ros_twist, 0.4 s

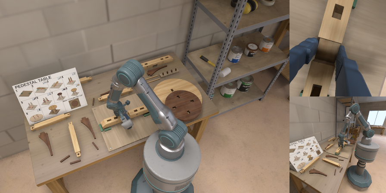R 400 122 797, -1 -35 -94, -100 1 0, 44. Base. Camera -486 450 2247, 55 -28 -79, -43 -90 2

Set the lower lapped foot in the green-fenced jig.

twist: {linear: {x: 0.001, y: 0.001, z: -0.044}, angular: {x: -0.01, y: 0.00, z: 0.00}}
gripper: {position: 0.034}
cmd_vel: {linear: {x: 0.000, y: 0.000}, angular: {z: 0.000}}
